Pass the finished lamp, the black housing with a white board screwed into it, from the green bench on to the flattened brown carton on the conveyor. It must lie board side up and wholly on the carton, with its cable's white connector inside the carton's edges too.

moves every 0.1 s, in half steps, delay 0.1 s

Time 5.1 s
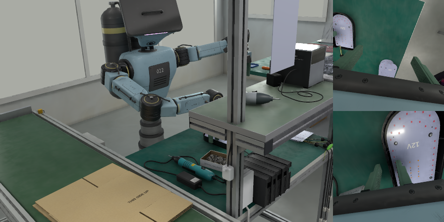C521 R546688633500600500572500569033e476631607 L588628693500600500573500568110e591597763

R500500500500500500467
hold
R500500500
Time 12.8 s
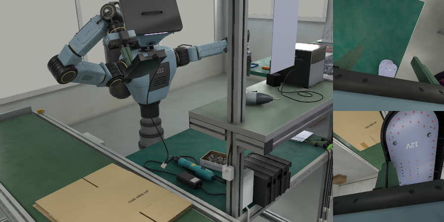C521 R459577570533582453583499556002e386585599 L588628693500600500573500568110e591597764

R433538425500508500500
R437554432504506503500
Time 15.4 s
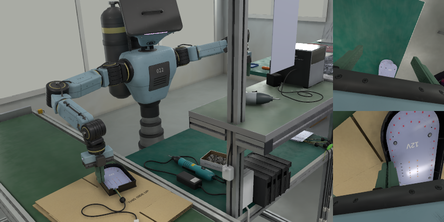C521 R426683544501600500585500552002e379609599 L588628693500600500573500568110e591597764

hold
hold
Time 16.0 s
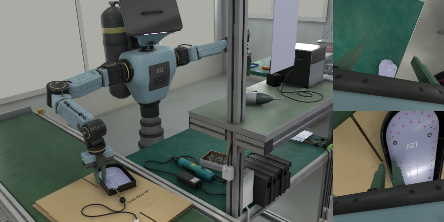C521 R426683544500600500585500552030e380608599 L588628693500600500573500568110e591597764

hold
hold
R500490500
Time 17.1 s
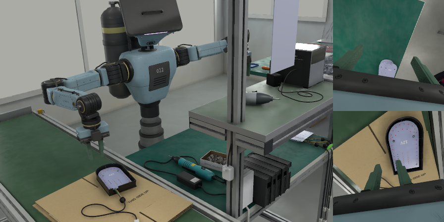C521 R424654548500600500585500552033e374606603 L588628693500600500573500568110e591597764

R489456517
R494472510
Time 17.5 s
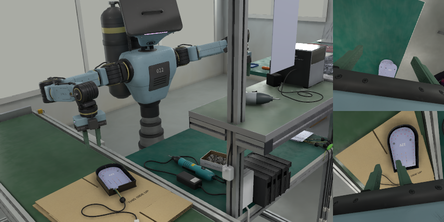C521 R423648551500600500585500552033e372605605 L588628693500600500574500568110e591597764

R500502500
hold
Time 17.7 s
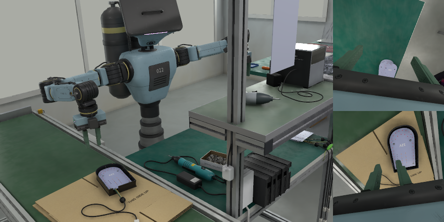C521 R423648551500600500585500552033e372605605 L588628693500600500574500568110e591597764

hold
hold
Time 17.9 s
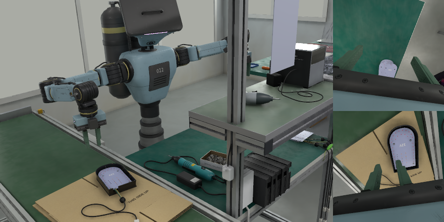C521 R423648551500600500585500552033e372605605 L588628693500600500574500568110e591597764

hold
hold
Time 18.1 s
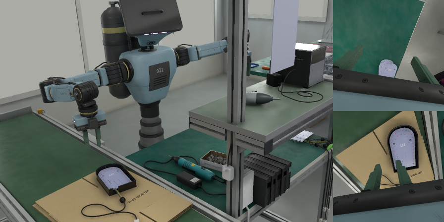C521 R423648551500600500585500552033e372605605 L588628693500600500573500568110e591597764

hold
hold
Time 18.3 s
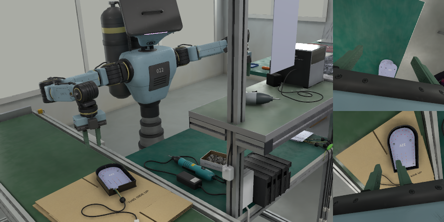C521 R423648551500600500585500552033e372605605 L588628693500600500573500568110e591597764

hold
hold
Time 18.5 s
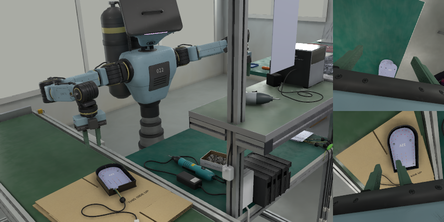C521 R423648551500600500585500552033e372605605 L588628693500600500573500568110e591597764

done
